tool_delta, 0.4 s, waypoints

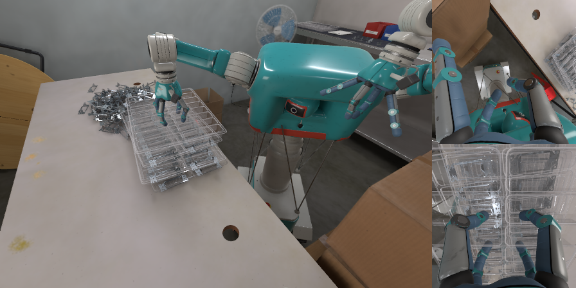R -138 361 580, 1 100 0, -93 1 37, 67, tips 0 -42 123, 41 0 123, 0 39 123, -39 0 123. L 344 245 426, -26 96 -7, -83 -26 -50, 17, tips 0 16 123, 96 0 109, 0 -15 123, -95 0 110. Camera 526, 2 63 77, 100 -3 0

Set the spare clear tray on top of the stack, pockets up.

R492521514500500487485t500509499i486500497m500486497r514500497 L500500500t500500500i500500500m500499500r499500499
